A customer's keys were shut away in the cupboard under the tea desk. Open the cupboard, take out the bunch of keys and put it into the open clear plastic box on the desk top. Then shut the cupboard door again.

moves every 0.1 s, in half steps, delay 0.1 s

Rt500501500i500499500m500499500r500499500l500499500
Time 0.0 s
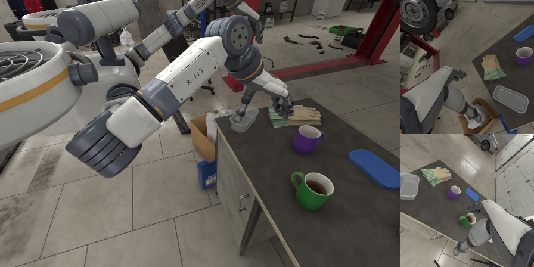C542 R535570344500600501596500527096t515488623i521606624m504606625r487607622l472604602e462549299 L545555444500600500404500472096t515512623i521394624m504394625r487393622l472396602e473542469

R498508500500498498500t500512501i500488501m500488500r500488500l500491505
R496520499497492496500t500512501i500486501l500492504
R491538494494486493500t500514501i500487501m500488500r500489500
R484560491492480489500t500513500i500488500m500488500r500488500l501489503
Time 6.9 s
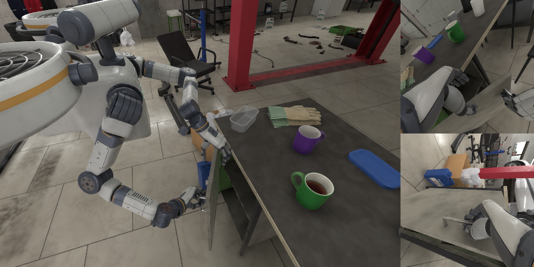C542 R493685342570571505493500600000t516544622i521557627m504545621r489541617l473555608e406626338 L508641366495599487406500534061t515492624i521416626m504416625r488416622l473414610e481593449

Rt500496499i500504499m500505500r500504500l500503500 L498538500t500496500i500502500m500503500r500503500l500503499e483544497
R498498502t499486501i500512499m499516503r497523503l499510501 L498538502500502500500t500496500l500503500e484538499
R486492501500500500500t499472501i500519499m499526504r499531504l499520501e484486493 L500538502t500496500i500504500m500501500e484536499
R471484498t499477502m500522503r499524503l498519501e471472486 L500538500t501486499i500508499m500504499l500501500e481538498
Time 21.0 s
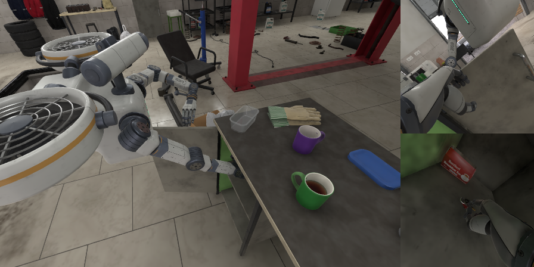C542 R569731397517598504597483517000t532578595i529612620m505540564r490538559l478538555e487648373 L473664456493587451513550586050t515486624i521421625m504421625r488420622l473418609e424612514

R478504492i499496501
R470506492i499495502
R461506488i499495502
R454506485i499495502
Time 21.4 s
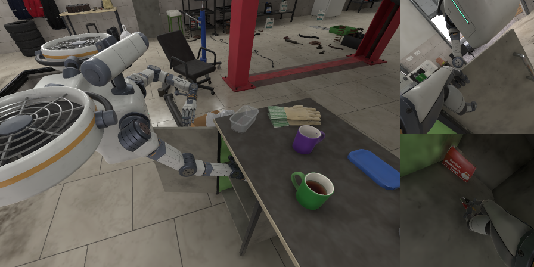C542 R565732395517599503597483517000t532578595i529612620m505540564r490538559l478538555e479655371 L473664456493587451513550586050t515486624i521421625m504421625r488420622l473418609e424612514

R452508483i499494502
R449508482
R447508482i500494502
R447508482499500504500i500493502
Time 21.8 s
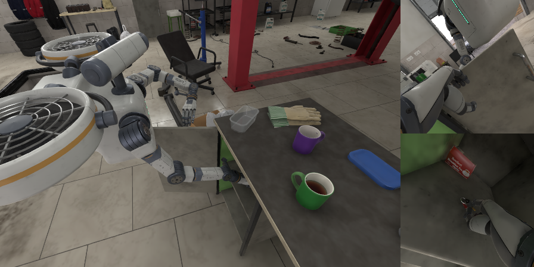C542 R555732391517598503597482517000t532578595i528611621m505540564r490538559l478538555e466662367 L473664456493587451513550586050t515486624i521421625m504421625r488420622l473418609e424612514

R447510482
R447510480
R447510482i499493503
R447508482
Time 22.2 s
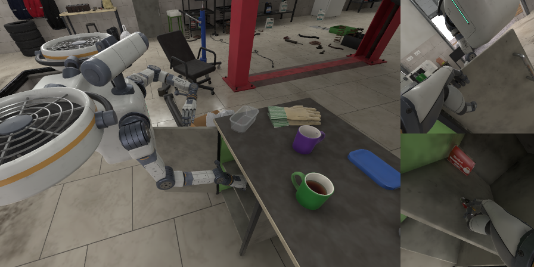C542 R545732387517598503597482517000t532578595i529611620m505540564r490538559l478538555e454666363 L473664456493587451513550586050t515486624i521421625m504421625r488420622l473418609e424612514

R447508482
R449510482i499492503
R451510481i499492503
R456510482
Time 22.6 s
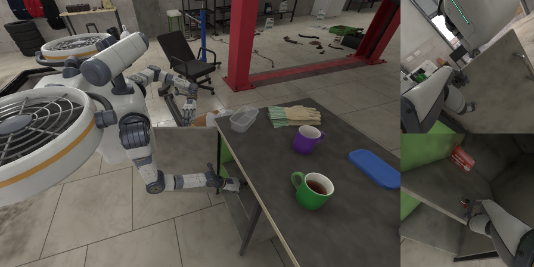C542 R536732383518598503597482517000t532578595i529611621m505540564r490538559l478538555e444667359 L473664456493587451513550586050t515486624i521421625m504421625r488420622l473418609e424612514

R460510486i499491503
R469510490
R478510492
R485510495i499491503
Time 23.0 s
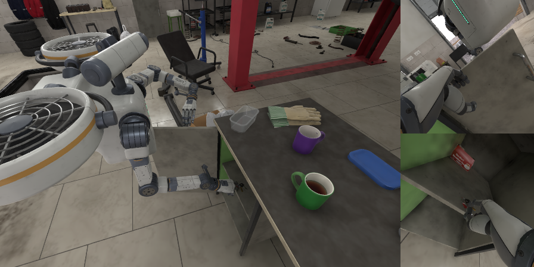C542 R529732381518598503597482517000t532578595i529611621m505540564r490538559l478538555e436667356 L473664456493587451513550586050t515486624i521421625m504421625r488420622l473418609e424612514

Ri499490503
hold
hold
R496496499500500500500
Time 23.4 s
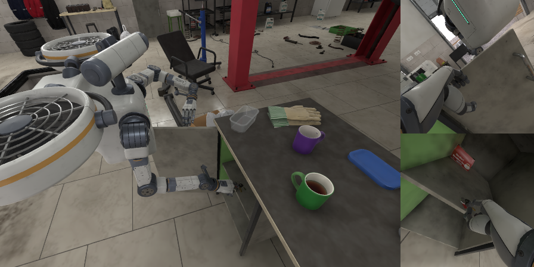C542 R529732380518598503597482517000t532578595i529610621m505540564r490538559l478538555e436667356 L473664456493587451513550586050t515486624i521421625m504421625r488420622l473418609e424612514

R491492498e490498490
R489494498500500492500e484498489
R490498500504502479500i499496501e474496501
R490500500505502473500i500504499
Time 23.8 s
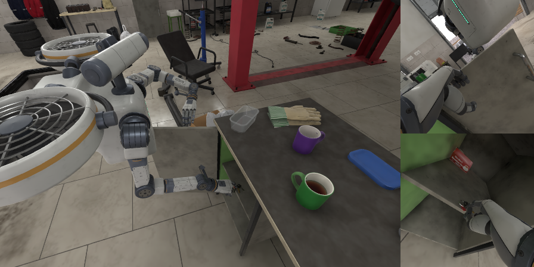C542 R527730380523597504596477517000t532578595i528601624m505540564r490538559l478538555e433667354 L473664456493587451513550586050t515486624i521421625m504421625r488420622l473418609e424612514

R491502498505502474500i501508498
R494502499502502481500
R494502501501500485500i501504498
Ri500502499
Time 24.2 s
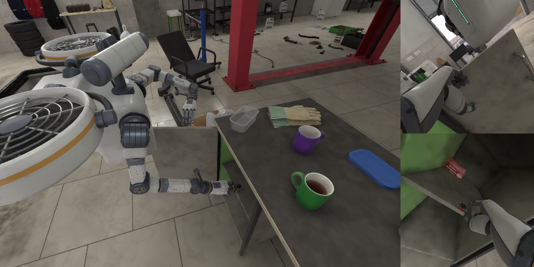C542 R526730380539592506591460514000t532578595i529608622m505540564r490538559l478538555e428666358 L473664456493587451513550586050t515486624i521421625m504421625r488420622l473418609e424612514

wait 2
Rt500498502
Rt499484516i496499501m500500502
Rt494457529i491497502m501501505r500500502l500500501
Rt489431527i489496502m501502507r500502505l501500502
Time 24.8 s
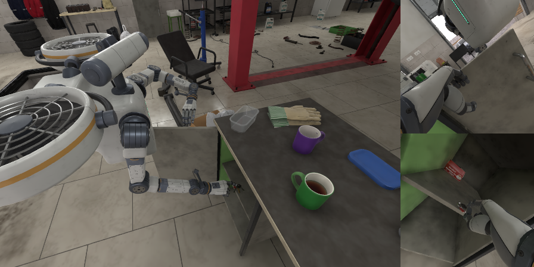C542 R526731380541591507590459515000t532575599i528610621m505540564r490538559l478538555e427665359 L473664456493587451513550586050t515486624i521421625m504421625r488420622l473418609e424612514

Rt486429513i492496502m501501506r500501504
Rt488449500i495498501m500502505l501501503
Rm500502504r500500502
Rl500501502
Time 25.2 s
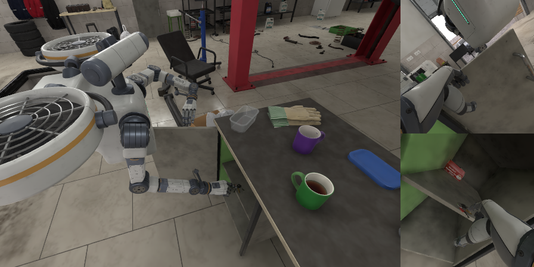C542 R526731380541591507590459515062t518497626i516606624m506542572r490539563l479538557e427665359 L473664456493587451513550586050t515486624i521421625m504421625r488420622l473418609e424612514

Rm500501501r500501501
Rr500501501
Rr500501501
Re500500490
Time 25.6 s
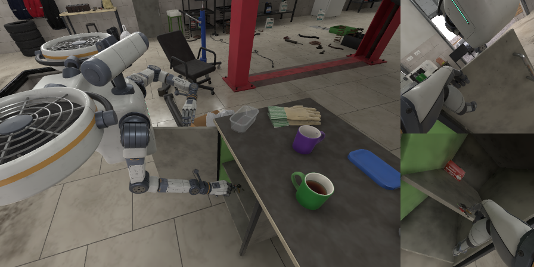C542 R526731380541591507590459515071t515488623i515604624m506544574r490540565l478539559e427665359 L473664456493587451513550586050t515486624i521421625m504421625r488420622l473418609e424612514

hold
Re502500487
hold
Re502500487
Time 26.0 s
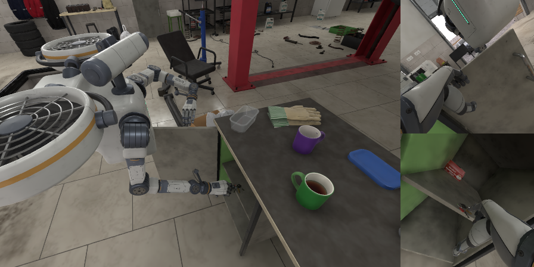C542 R526731380541591506590458515071t515488623i515604624m506544574r490540566l478539559e427666357 L473664456493587451513550586050t515486624i521421625m504421625r488420622l473418609e424612514

Re503500483
Re504500479
R498500500e505498476
Re509498472
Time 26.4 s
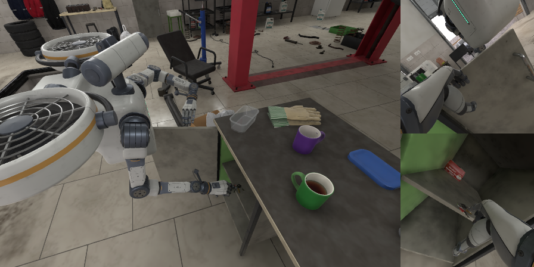C542 R526731380541591506590458515071t515488623i515604624m506544574r490540566l478539559e428666354 L473664456493587451513550586050t515486624i521421625m504421625r488420622l473418609e424612514

Re513498465
Re520496457
R500500500e527494452
R498502500e530492449
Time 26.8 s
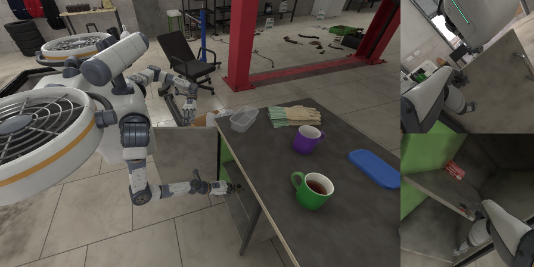C542 R526730380542591506590458515071t515488623i515604624m506544574r490540566l478539559e431665346 L473664456493587451513550586050t515486624i521421625m504421625r488420622l473418609e424612514

R498502500500500502500e537490450
Re541488453
R500502498t500503501i500496501e543486459
R500502500502500500500t500511501i500488501e530490476
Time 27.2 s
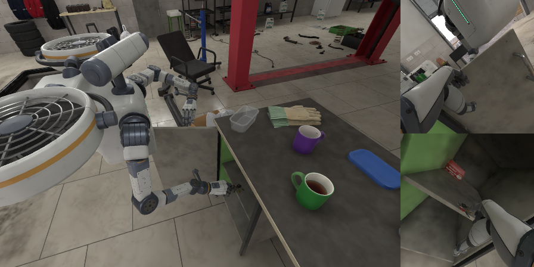C542 R526730380541591506590458515071t515488623i515604624m506544574r490540566l478539559e439663336 L473664456493587451513550586050t515486624i521421625m504421625r488420622l473418609e424612514

R502502502501500496500t500511501i500488501e511498496
R505500503501500494500t500512500i500491499
R505500505501500494500t500511500i500491500
R509500504502500489500t500512500i500489500
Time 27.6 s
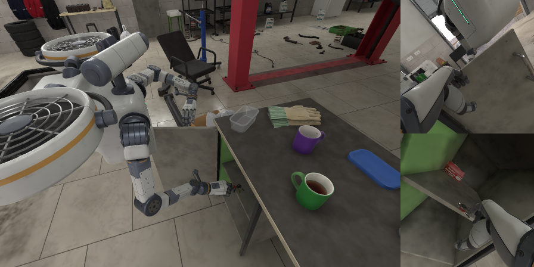C542 R527731380545589507588455514047t516504624i515588625m506544574r490540566l478539559e443662334 L473664456493587451513550586050t515486624i521421625m504421625r488420622l473418609e424612514

R512500508502500487500t500513500i500489500
R512502510503502485500t500505500i500497500m500500499
R512502510503502483500t499500500i500498500m499500500
R512500510502502481500t500502500i500498500m500500501
